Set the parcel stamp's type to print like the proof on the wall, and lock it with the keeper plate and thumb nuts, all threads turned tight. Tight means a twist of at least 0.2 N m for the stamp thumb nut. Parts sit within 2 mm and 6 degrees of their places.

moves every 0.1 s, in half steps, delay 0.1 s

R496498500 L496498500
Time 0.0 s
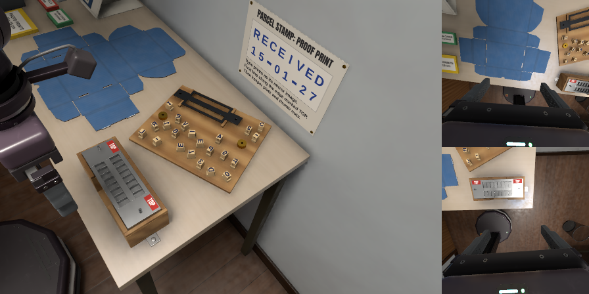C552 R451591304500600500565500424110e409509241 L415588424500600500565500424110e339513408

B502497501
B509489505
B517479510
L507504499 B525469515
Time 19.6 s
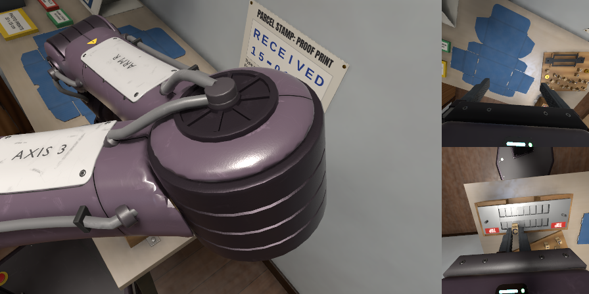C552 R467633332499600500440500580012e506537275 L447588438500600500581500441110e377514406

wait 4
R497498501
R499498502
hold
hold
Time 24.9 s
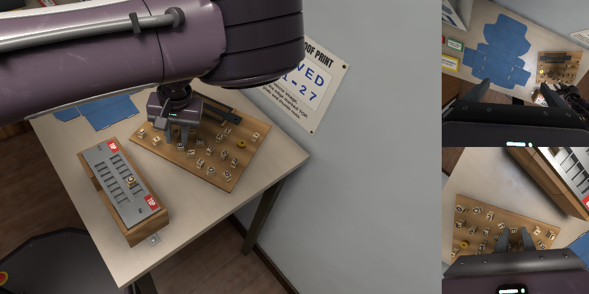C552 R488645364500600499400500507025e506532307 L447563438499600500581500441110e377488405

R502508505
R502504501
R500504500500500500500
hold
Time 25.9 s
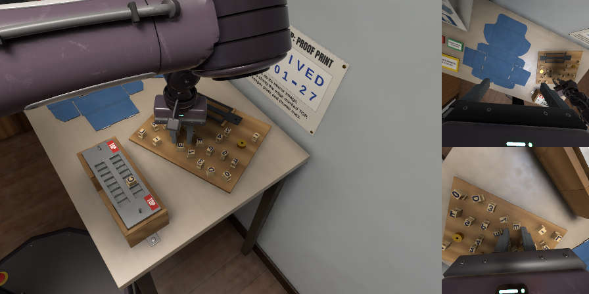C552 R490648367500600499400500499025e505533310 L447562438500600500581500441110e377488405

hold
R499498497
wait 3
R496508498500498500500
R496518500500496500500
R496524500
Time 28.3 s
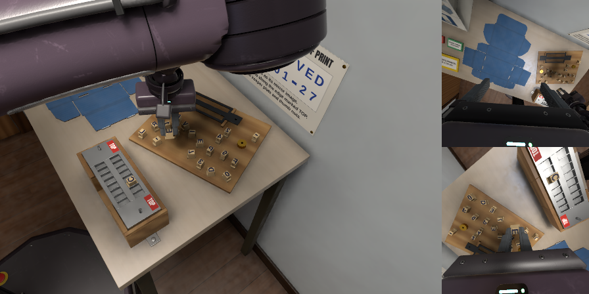C552 R482631358500600500402500479015e507524301 L447562438500600500581500441110e377488405

R422498404500446500500e509516460
R431500417498454499500e506512476
R447500437497466501500
R466500463499480502500
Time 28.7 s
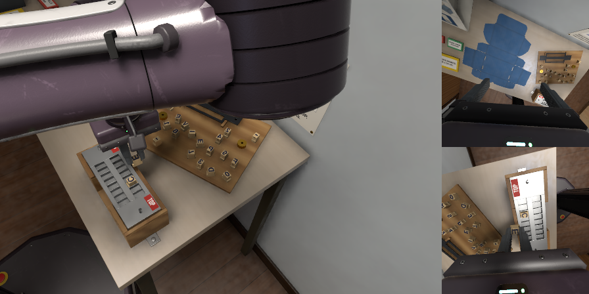C552 R468631341501600501414501448015e509525292 L447562437499600500581500442110e377488405

R484500482500490500500e503512493
R492504492e504518495
R496510498e502522501
R498510499
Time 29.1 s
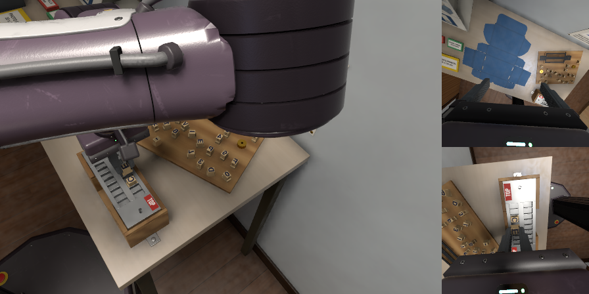C552 R464632335500600500420500440015e510527290 L447562438500600500581500441110e377488405

R498504499
hold
R498500499
R498500499
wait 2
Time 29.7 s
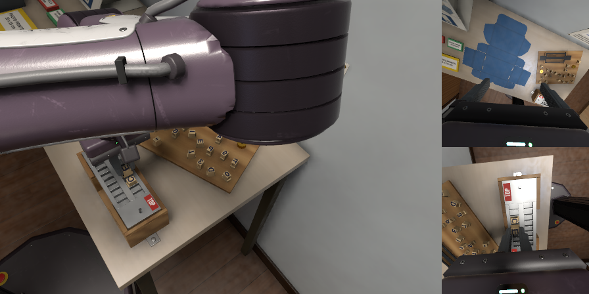C552 R464633335500600500420500440015e510529290 L447562438500600500581500441110e377488405

R498508499
R498518499
R498520499
R498516499
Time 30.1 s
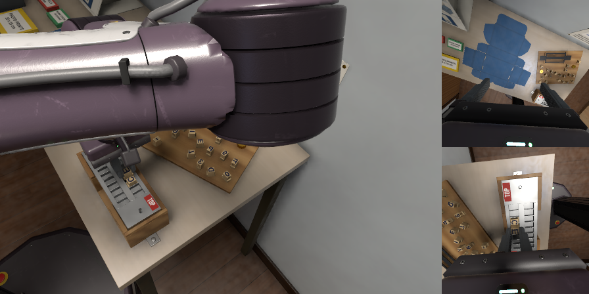C552 R464635335500600500420500440015e510531291 L447562438500600500581500441110e377488405

R496514498
R498512499
R498508499
hold
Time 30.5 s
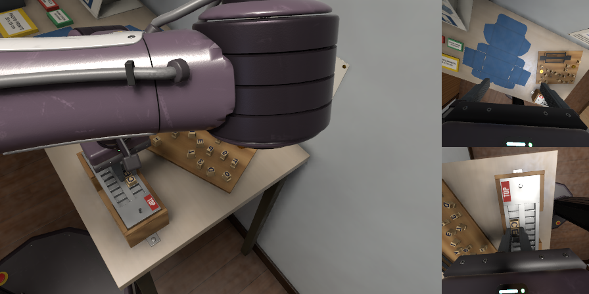C552 R464639336500600500420500440015e510533292 L447562438500600500581500441110e377488405

hold
R498498499500500500510
hold
hold
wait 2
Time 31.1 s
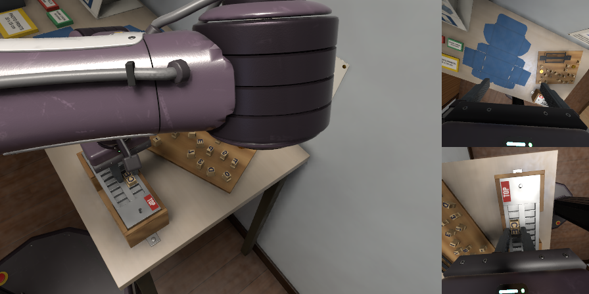C552 R464639335500600500420500440025e510533292 L447562438500600500581500441110e377488405

hold
R498496499
R498482499
R499468502
R510472513500506500500
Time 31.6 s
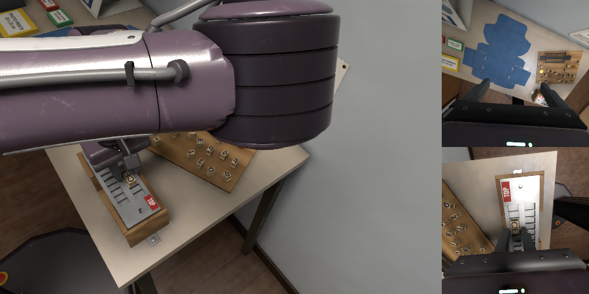C552 R464638336500600500420500440025e510532291 L447562438500600500581500441110e377488405

R521482531500514500500
R540492557500524500500
R558498578500532500500
R569508592500536500500e490500548
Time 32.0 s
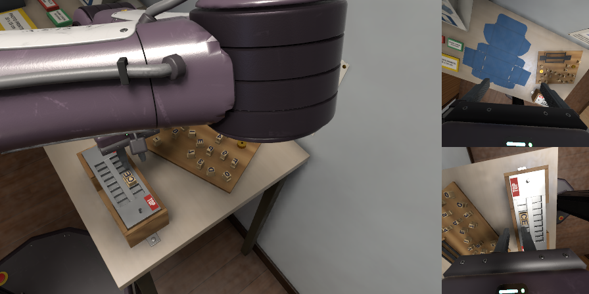C552 R469633343500600500414500449025e510530292 L447562438500600500581500441110e377488405

R573520598500540500500
R574536600501542498500
R572548595501540498500
R559546579501534498500
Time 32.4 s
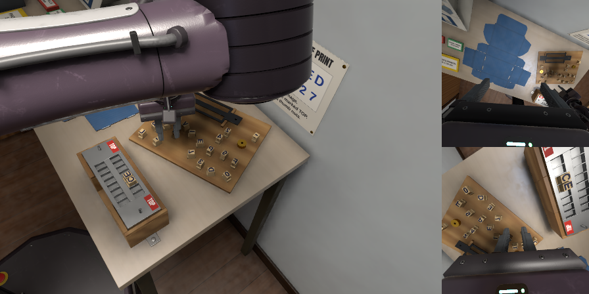C552 R485638364500600500403500477025e508533304 L447562438500600500581500441110e377488405

R546538560503526499500
R528524536503514499500
R511512516500506500500
R502506505
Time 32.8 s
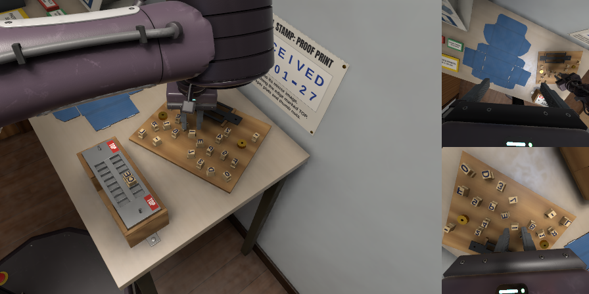C552 R496646378500600500400500496025e504539314 L447562438500600500581500441110e377488405

R498506499501502498500
R499504497
R499502497
hold
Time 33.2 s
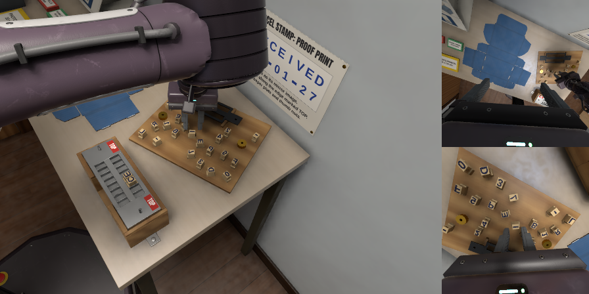C552 R496648379500600500400500498025e503540315 L447562438500600500581500441110e377488405

hold
hold
R498508499500496500500
R496516498500494500500
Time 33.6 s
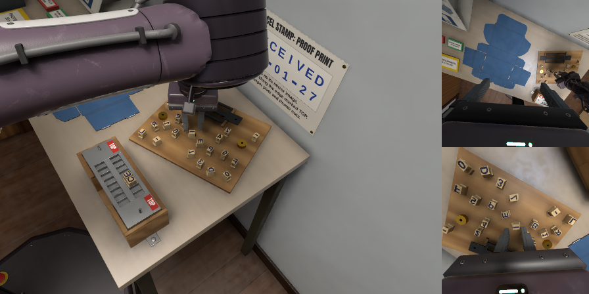C552 R497649379500600500400500498025e503541315 L447562438500600500581500441110e377488405

R496522498
R499522497502498501475
R499514497
hold
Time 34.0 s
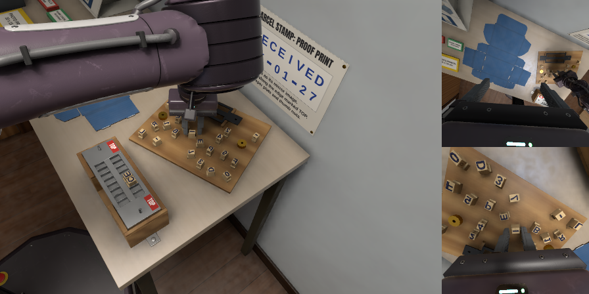C552 R496654379500600500400500495025e502543316 L447562438500600500581500441110e377488405

hold
hold
hold
R499496497
R499482497
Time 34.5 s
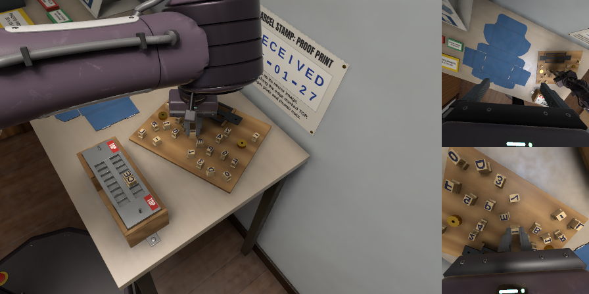C552 R496654379500600500400500494015e502543316 L447562438500600500581500441110e377488405

R498462499
R498436499
R495418496
R485418485498494499500e506450485
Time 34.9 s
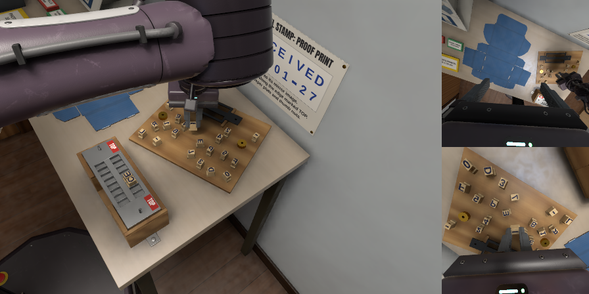C552 R496643379500600501400500494015e504539314 L447562438500600500581500441110e377488405

R471434467498486499500
R452458444500478500500
R437480424500470500500
R424492414500464500500
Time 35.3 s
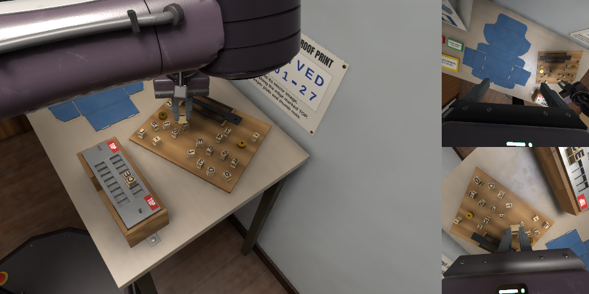C552 R489631370500600501402501482015e506530307 L446563438500600500581500441110e377487405

R418498407497462501500
R417502405497462501500e507496468
R420502408500462500500e506494472
R431500424500468500500
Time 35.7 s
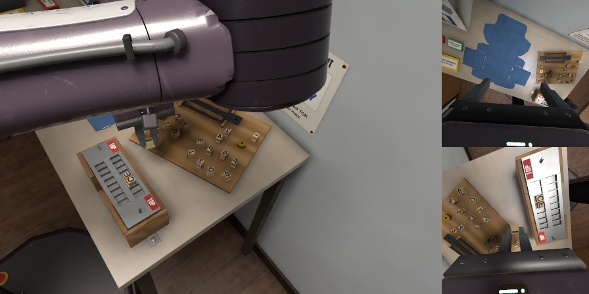C552 R471631350500600500411501454015e509529297 L447562438500600500581500441110e377487405

R447500442497476501500
R468500464497484501500
R484500482500492500500
R492504492
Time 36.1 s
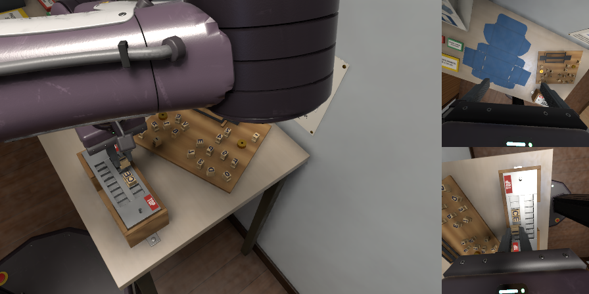C552 R462631339500600500420500440015e510529294 L447562438500600500581500441110e377488405

R496508498
R498508499
R498506499
hold
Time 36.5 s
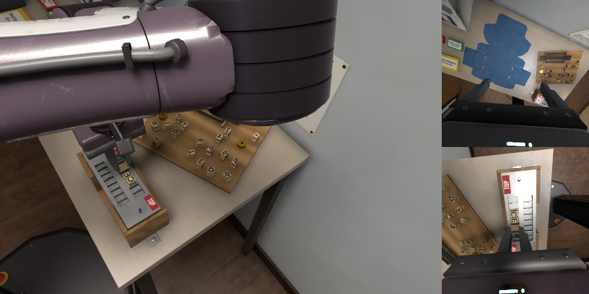C552 R461633338500600500420500440015e510530295 L447562438500600500581500441110e377488405

hold
hold
R498508499
R498518499
R498520499
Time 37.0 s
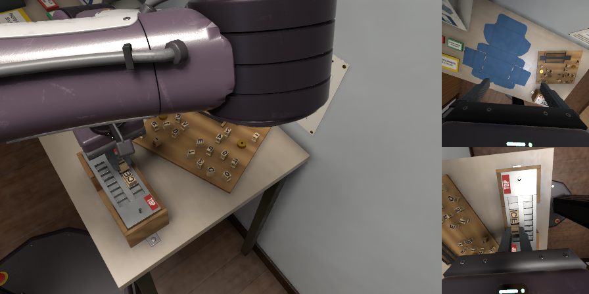C552 R461634338500600500420500440015e510530295 L447562438500600500581500441110e377488405

R498518499
R498516499
R498512499
hold
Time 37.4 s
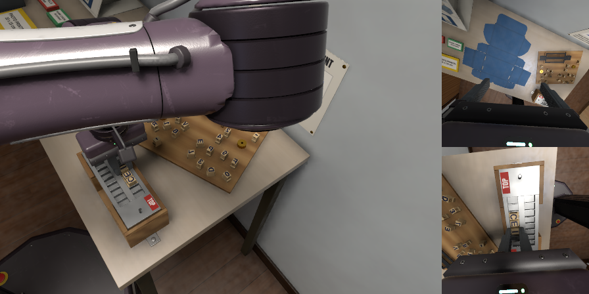C552 R461638339500600500420500440015e510533296 L447562438500600500581500441110e377488405

hold
hold
R498500499500500500510
hold
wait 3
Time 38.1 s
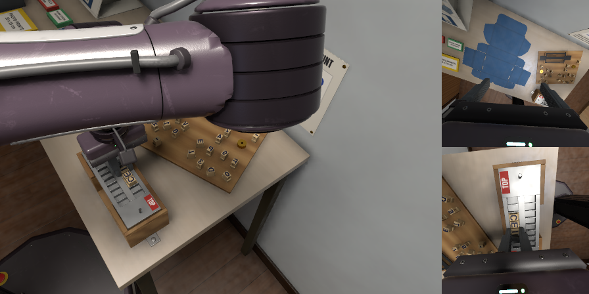C552 R461639339500600500420500440015e510534296 L447562438500600500581500441110e377488405

hold
R498488499
R498472499
R504468506
